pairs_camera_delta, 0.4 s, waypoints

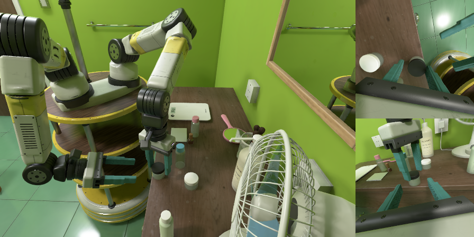R -156 176 659, 93 12 35, 23 55 -80, 68. L -65 170 681, 0 82 57, -88 -27 40, 60. Camera 573, 1 -83 -56

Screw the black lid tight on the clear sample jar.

R: position x=+1 y=+1 z=+0 rotation rx=+0.0 ry=+0.0 rz=+0.1 | L: position x=+3 y=+0 z=+0 rotation rx=+0.2 ry=-2.4 rz=-1.0 grip=-26
